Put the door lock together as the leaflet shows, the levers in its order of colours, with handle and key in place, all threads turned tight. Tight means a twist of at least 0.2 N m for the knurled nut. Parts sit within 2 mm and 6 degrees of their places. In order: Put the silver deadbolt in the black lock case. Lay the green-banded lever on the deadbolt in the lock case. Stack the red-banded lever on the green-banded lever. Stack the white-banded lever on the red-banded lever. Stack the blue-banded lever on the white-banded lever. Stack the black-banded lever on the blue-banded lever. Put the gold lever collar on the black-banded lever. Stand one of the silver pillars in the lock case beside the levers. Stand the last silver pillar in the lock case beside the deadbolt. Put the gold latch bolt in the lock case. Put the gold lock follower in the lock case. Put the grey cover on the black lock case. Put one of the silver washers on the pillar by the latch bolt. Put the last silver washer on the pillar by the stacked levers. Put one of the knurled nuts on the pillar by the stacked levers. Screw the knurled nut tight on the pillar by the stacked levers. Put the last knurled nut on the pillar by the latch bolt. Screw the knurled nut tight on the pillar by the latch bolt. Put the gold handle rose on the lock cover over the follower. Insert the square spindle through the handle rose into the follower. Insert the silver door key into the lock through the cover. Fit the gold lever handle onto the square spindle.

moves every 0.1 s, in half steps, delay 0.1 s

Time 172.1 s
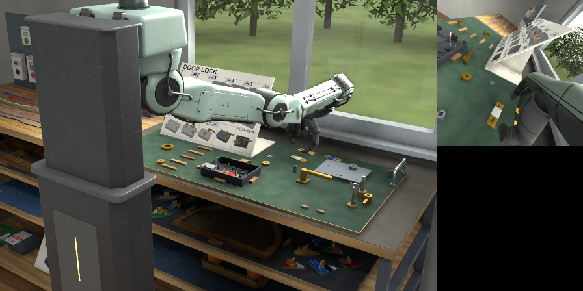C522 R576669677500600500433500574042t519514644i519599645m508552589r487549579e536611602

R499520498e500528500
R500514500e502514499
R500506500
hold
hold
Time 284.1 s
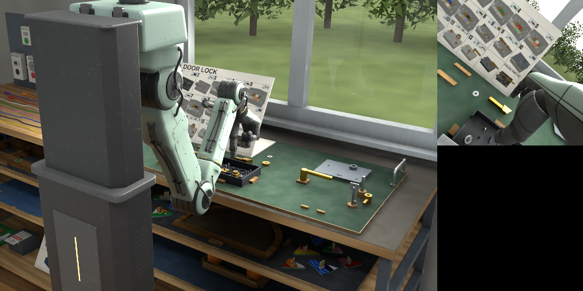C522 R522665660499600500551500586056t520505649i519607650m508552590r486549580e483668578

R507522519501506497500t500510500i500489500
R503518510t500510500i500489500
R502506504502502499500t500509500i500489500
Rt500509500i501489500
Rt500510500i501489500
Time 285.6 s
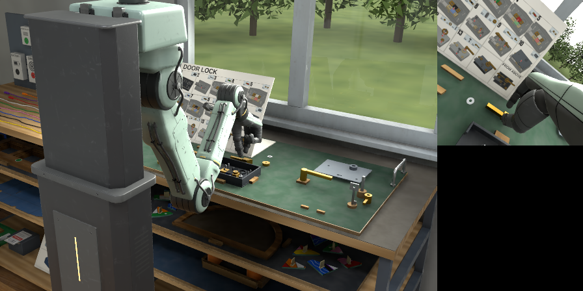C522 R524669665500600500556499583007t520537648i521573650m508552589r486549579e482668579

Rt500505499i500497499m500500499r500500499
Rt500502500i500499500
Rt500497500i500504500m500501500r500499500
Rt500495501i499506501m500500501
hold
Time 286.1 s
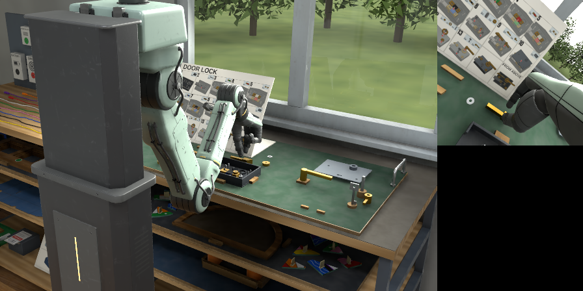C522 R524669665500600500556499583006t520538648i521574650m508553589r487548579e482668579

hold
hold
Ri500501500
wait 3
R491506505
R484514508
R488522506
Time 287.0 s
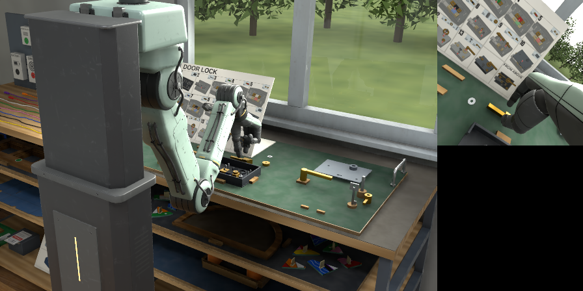C522 R523670666500600500556500583011t520535649i521577650m508552590r487548579e482668578

R495526503
R500526500
R502520499
hold
R500502500
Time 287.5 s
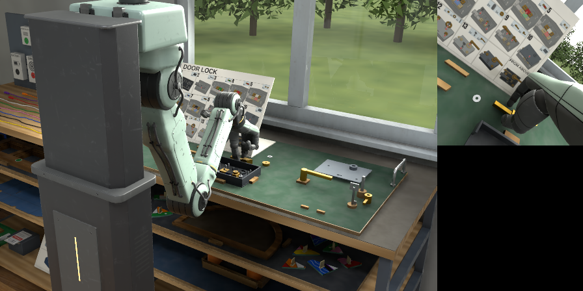C522 R522676667500600500556500583011t520535649i521577650m508552590r487548579e480670576

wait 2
Rt500502500i500498500
Rt500505500i501495500
hold
Rt500505500i501494500
Rt500504500i500495500
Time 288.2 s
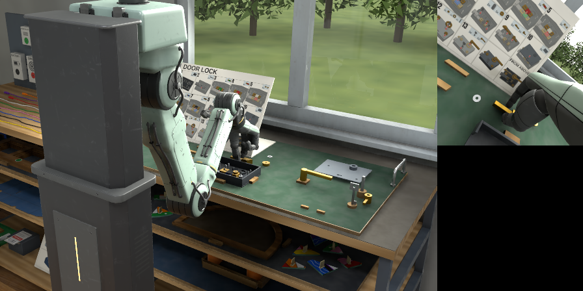C522 R522676667500600501556499583004t520539649i522573650m508552590r487548579e480670575

Rt500504500i500495500
Rt499500500i501494500
Rt500499500
Rt501511497i502488496m500500498r500500499
Rt503524491i504479490m500499496r500500497
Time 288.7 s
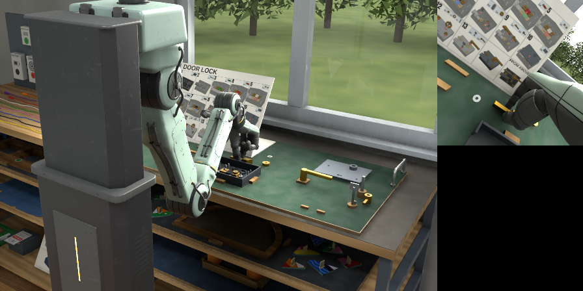C522 R522676667500600501556499583000t519541649i522567651m508552590r487548579e480670575

Rt504533486i505472485r500500496
R500494500m500500496
R500488500i503471486m500500496r500500497
R500484500t507529488m500500496r500500497
R500482500m500500496r500500497
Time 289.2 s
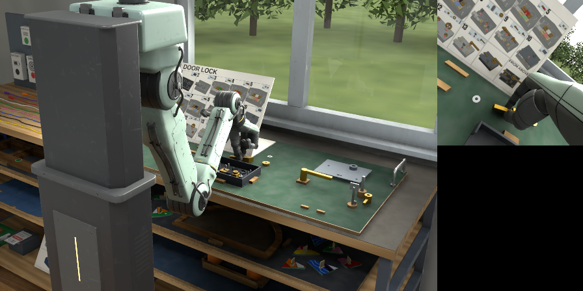C522 R522675667500600500556499583000t517545648i523566650m508552584r487548575e480670576

R500478500m500500496r500501497
R500476500m500500496r500501497
R500484500
Rt508530487m500501498r500501497
hold
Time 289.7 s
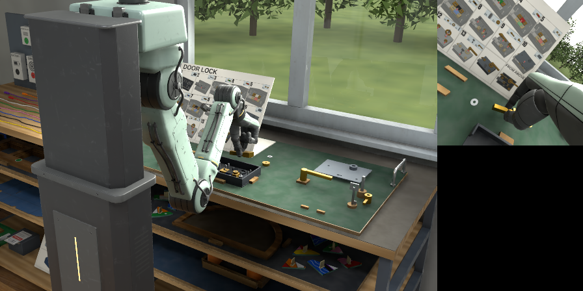C522 R522670667500600501556499583000t517545648i522566650m508552578r487549570e481668578

hold
R500500500t509530487m500501498r500502499e499494498
Re497492495
Re495488491
Re494484488
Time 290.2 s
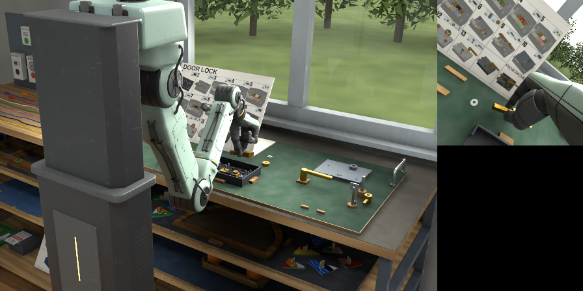C522 R522670667500600500556500583000t518545648i522567650m508554576r486552568e481667578

Re493478483
R500502500e493474481
Re493472481
Re492470480
Re493470481
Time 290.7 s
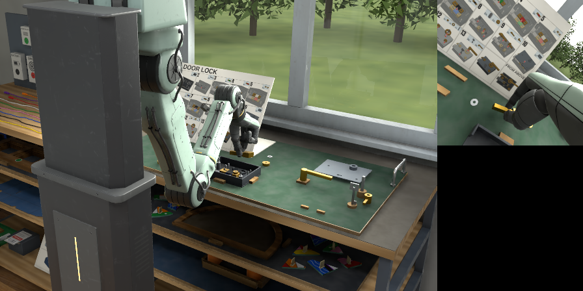C522 R522671667500600500556500583000t518545648i522567650m508554575r486552568e479661574

Rt510530487i506471486e493470483
R499498498e494472485
Re494476488
Re495480491
hold
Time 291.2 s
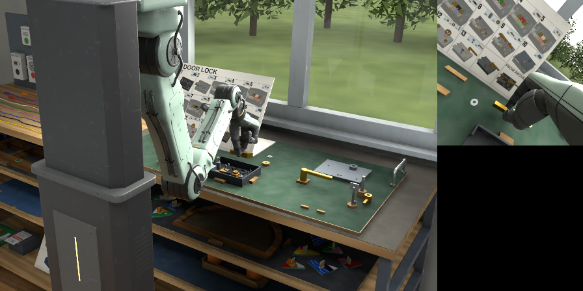C522 R522670667500600500556500583000t520544648i522567650m508554575r486552568e477653570

Re498492496
hold
hold
hold
hold
R506474512500494500500
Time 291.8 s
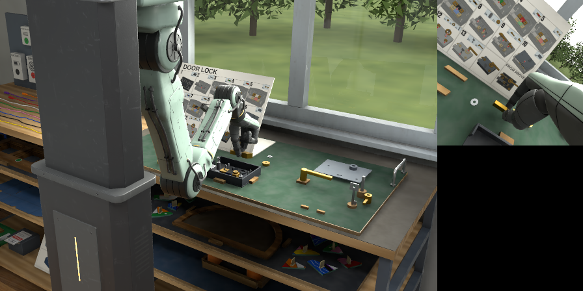C522 R522671667500600500556500583000t521544648i522567650m508554575r486552568e477651568

R515454524500486500500
R517450527500476500500
R515458524500468500500
R510466519503464501500
R506476512503464501500
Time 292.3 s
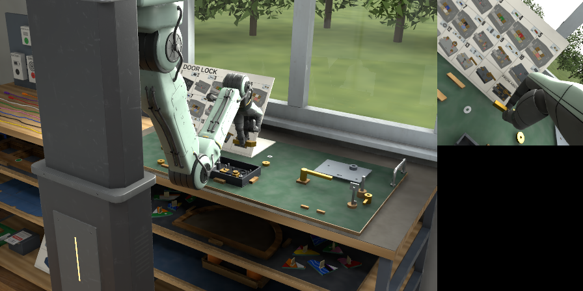C522 R524662672500600500544499590000t521544648i522567650m508554575r486552568e483647576

R504484507502464499500t506530487
R501488506503464501500
R500492504501464502500
R502494504501464502500
R499498503503464501500
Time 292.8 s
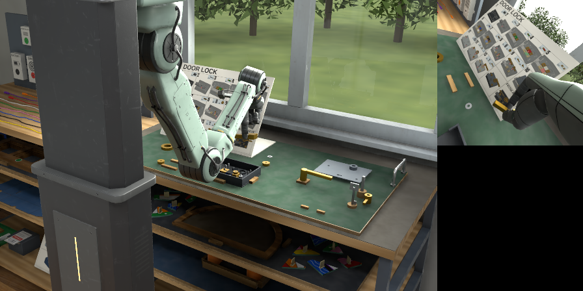C522 R526657675500600502507498600000t521544648i522567650m508554575r486552568e489644580

R498500501503466501500
R495502498501464502500
R496506497500464500500
R495510496500464500500
R493514495501464502500
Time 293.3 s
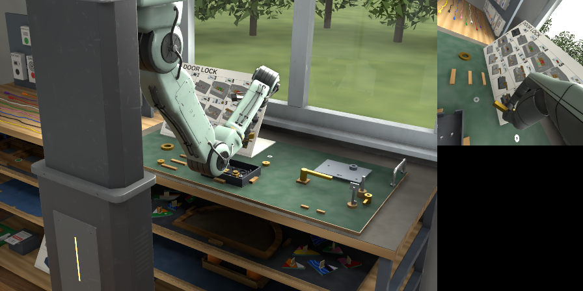C522 R525658675499600503472497596000t521544648i522567650m508554575r486552568e495641583

R491518491501464502500
R491524487501466502500
R486536482501468502500
R483546477501470502500
R483548477501478502500
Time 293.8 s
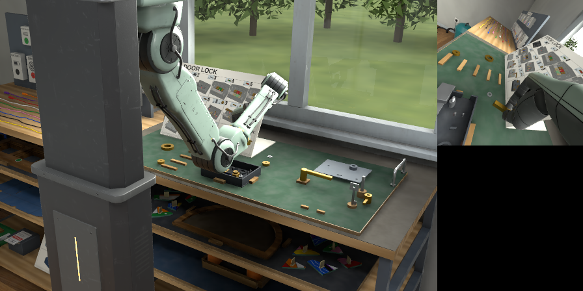C522 R523663673497600503445496583000t521544648i522567650m508554575r486552568e498639584

R485544481500490500500
R492536489500496500500
R497528495
R499516498
hold
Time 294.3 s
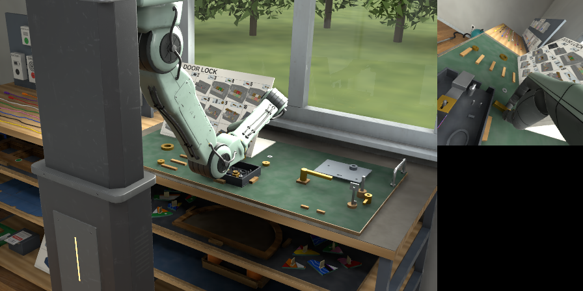C522 R519676668496600503433495574000t521544648i522567650m508554575r486552568e496642580

hold
Rt504523491i504478490
Rt501508498i501492498
Rt500499500i500501500
hold
Rt500499500
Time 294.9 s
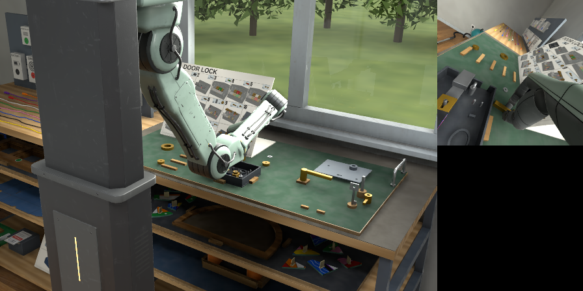C522 R519676668496600503433495574000t520543648i522569651m508554575r486552568e495642580

Rt501499500i500500499
Rt501497500i500502500
Rt500493500i499507500m500499503r500499503
Rt500491500i499508500m500499505r500499506
Rt499491500i499506500m500499510r500499506
Ri500502500m500501506r500499507
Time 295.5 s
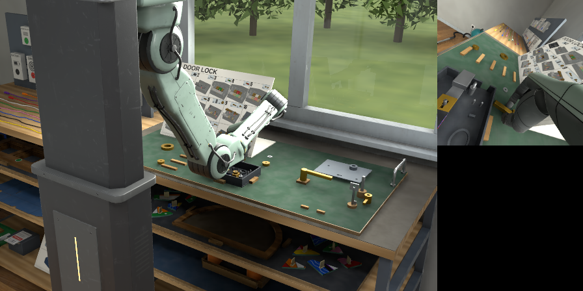C522 R519676668496600503433495574008t520537648i521575650m508553578r487551570e495642580

Rt499496500m500500503r500499505
R500498500t499498501m500500503r500498505
R500490500t499499501m500500503
R500480500t500503501
R500470500t500504500m500500503
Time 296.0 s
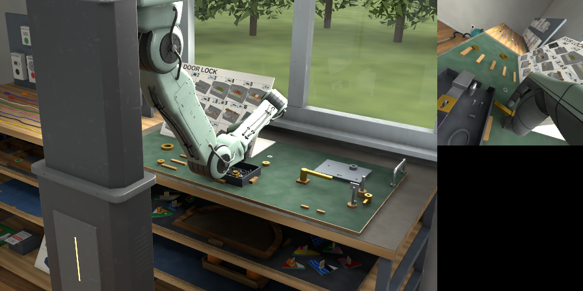C522 R519675668496600503433495574015t519531649i521577650m508552586r487548579e495642580

R500466500t500504500
R500478500
hold
R500500500
hold
hold
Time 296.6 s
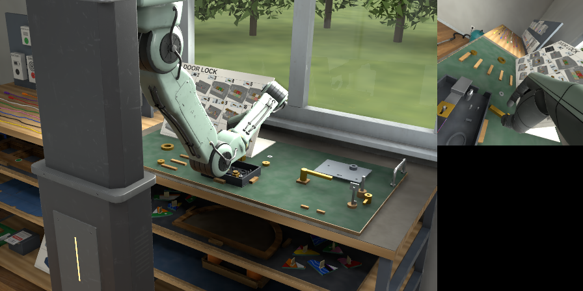C522 R519669668496600503433495574010t519535649i521577650m508552589r487548579e496641582

hold
R500502500e499492498
Re496484497
Re495478496
Re495476494
Re495472494
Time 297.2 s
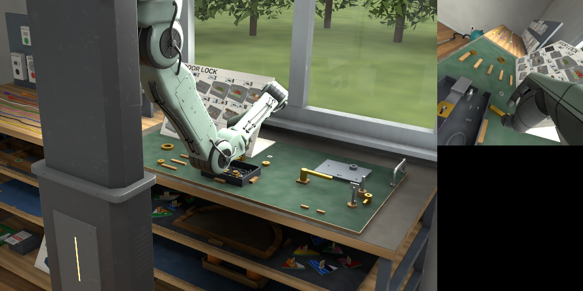C522 R519669668495600503433495574010t519535649i521577650m508552589r487548579e496638581

Re495468494
Re495464494
Re495464494
Re495464496
Re495466496
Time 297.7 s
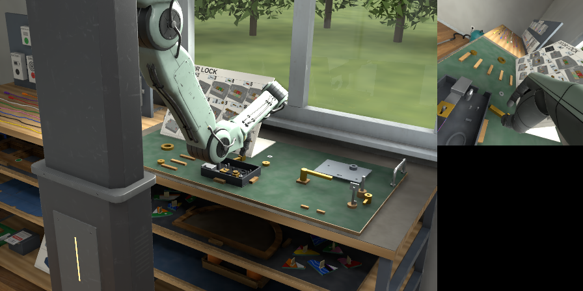C522 R519669668495600503433495574010t519535649i521577650m508552589r487548579e495629579

R500500500e496470497
Re496474497
R500498500e497478499
Re499482498
hold
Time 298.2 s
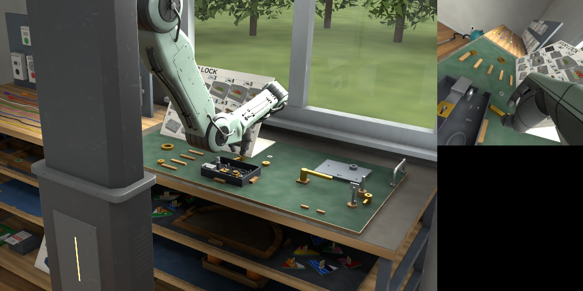C522 R519669668495600503433495574010t519535649i521577650m508552589r487548579e494621579

hold
hold
hold
R500494500500516500500t500498500i499502500
R501490502499532498500t500496500i499504500
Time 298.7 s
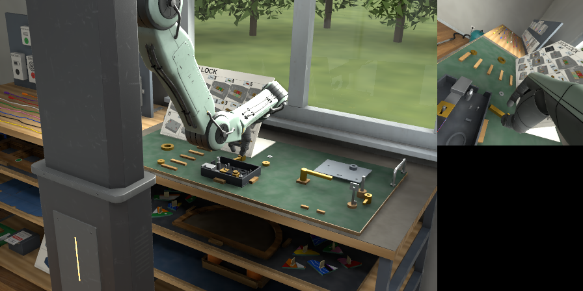C522 R519669668496600503433495574010t519535649i521577650m508552589r487548579e494619578

R501490502499538498500
R500492500500538500500m499500501
R500496500500536500500
R501498502500536500500
R501498502500538500500
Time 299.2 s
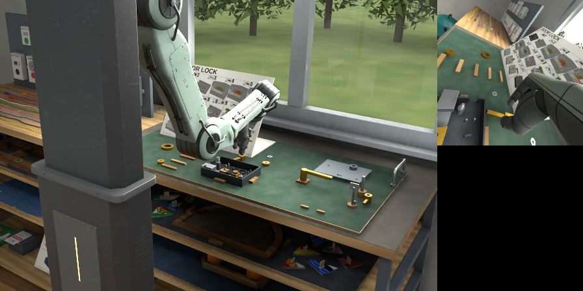C522 R519667668497600504462496592016t519532649i520581650m508552590r487548579e487624571

R500498500499538498500
R500498500499536498500
R500498500500536500500
R501498502500538500500
R501498502499538498500
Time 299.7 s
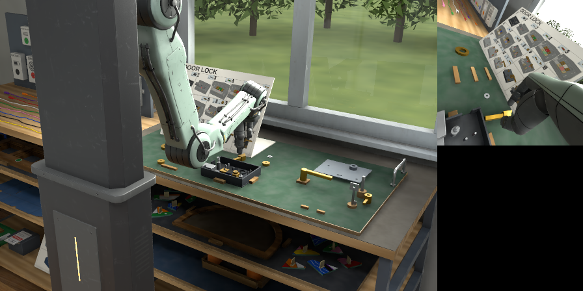C522 R520667668498600504493496600016t519532649i520581650m508552590r487548579e481628565

R500500500499536498500
R500500500499536498500
R501498502500538500500
R501500502500538500500
R499500503499536498500
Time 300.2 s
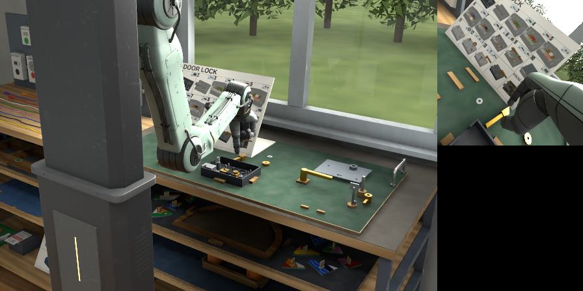C522 R520667669500600503533497594016t519532649i520581650m508552590r487548579e476629562

R501498502499536498500
R501498502500538500500
R498500501500538500500
R501500502500536500500
R501500502500536500500
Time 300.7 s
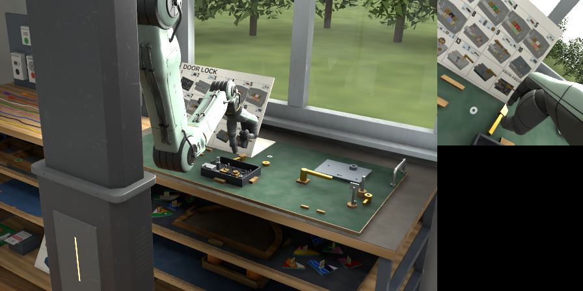C522 R520666669501600503561497579016t519532649i520581650m508552590r487548579e473629563

R501500502497536499500
R501500502497538499500
R501500502500538500500
R501500502500536500500
R500500500498536501500
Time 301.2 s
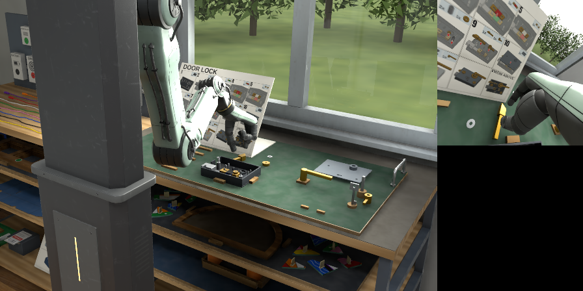C522 R521667669502600502587497549016t519532649i520581650m508552590r487548579e472628568

R499500503498536501500
R501500502500538500500
R501500502500538500500
R501500502498536501500
R501500502498536501500
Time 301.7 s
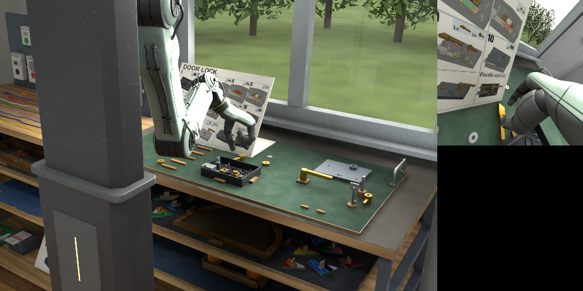C522 R521667670502600502598498519016t519532649i520581650m508552590r487548579e472625577

R501500502498538501500
R501502502498536501500
R501502502500536500500
R500500500500538500500
R501500502498538501500
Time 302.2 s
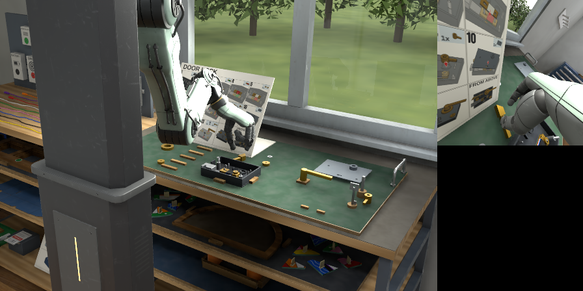C522 R521667670501600500599499484016t519532649i520581650m508552590r487548579e473620588

R503502501498536501500
R503502501500536500500
R501502502500536500500
R501502502501536502500
R503504501499538503500
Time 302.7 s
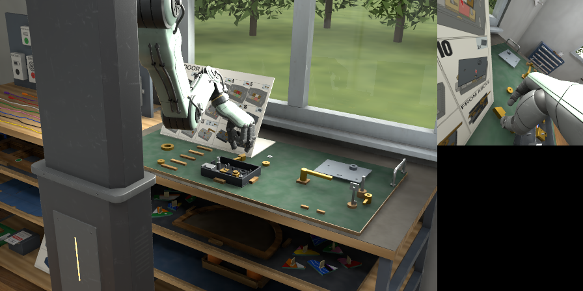C522 R521668670501600500585499447016t519532649i520581650m508552590r487548579e475612599

R503508501498536501500
R501508502500532500500
R500506500501520502500
R500500500
R500498500500500500500
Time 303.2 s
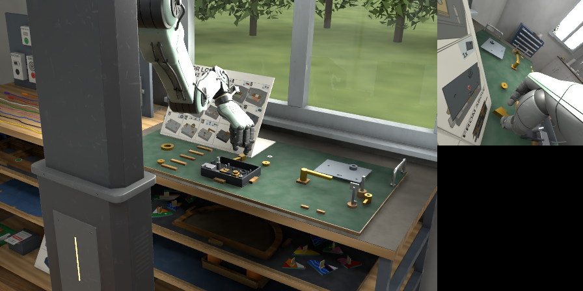C522 R522670671500600500565500424016t519532649i520581650m508552590r487548579e479604608

hold
R503502501
R507512505
R512522510
R511528508
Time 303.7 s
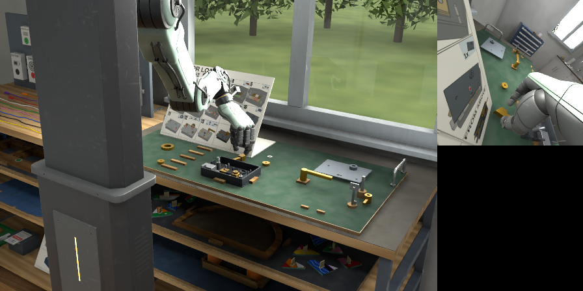C522 R522670671500600500565500424016t519532649i520581650m508552590r487548579e479603609

R504526503
R499516498
hold
hold
Rt500503500i500498500
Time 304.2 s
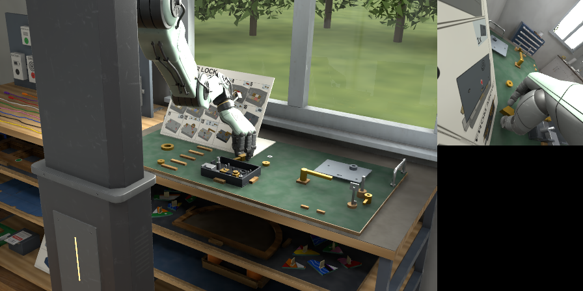C522 R523676672500600500565500424016t519532649i520581650m508552590r487548579e480600611

Rt500507500i500495500
Ri500495500
Rt500506500i501494500
Rt500505500i501494500
Rt500505500i501494500
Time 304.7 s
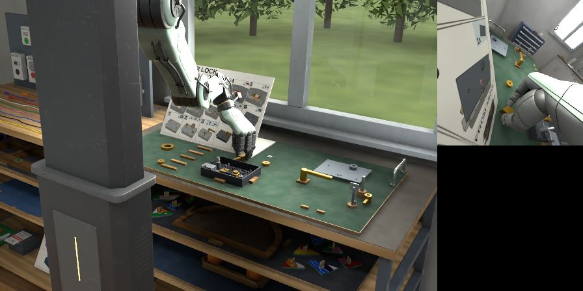C522 R523676672500600500565500424007t519538649i521576650m508552590r487548579e480600611

Rt500502499i500498499
Rt501515495i502486495m500500498r500500499
Rt503528488i504473488m501499496r500500496
Rt505537483i507465483
R500498500m500500496r500500496
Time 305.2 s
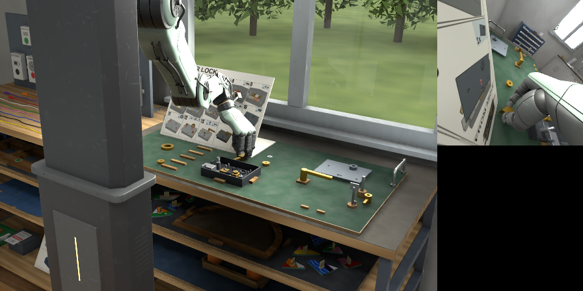C522 R523676672500600500565500424002t519541648i521572650m508552588r487548578e480600611

R500494500i507465483m500500496r500500497
R501488502m500500496r500500497
R501484502t505534485m500500496r500501497
R500482500
R499478498m500500496r500501497
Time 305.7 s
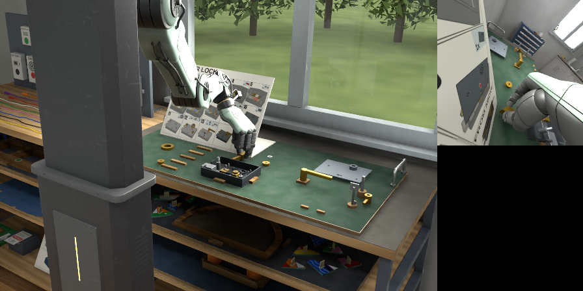C522 R524674672500600500565500424001t519542648i521572650m508552583r487548573e480601611

R499478498
R500486500m500500497r500501497
Rm500501497
hold
Rm500502498r500502499
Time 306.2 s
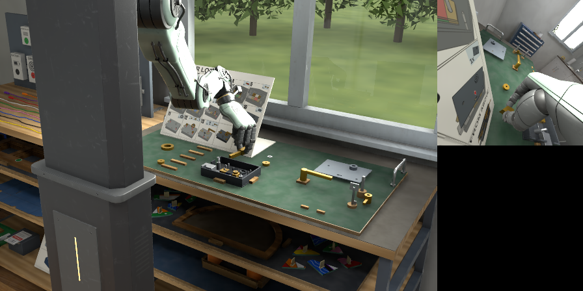C522 R523670672500600500565500424001t519542648i521572650m508553577r487550569e480602610

R501496502500498500500
R504482512500488500500
R504472521500476500500
R497474520497468499500
R489482510497464499500
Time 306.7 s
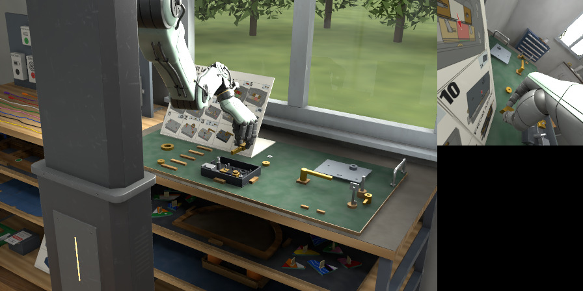C522 R524666675500600500572500431002t519542648i521572650m508554575r487552567e479602609

R486486503500462500500
R484490499500462500500
R484492499499462498500
R483494498499464498500
R482496496500464500500
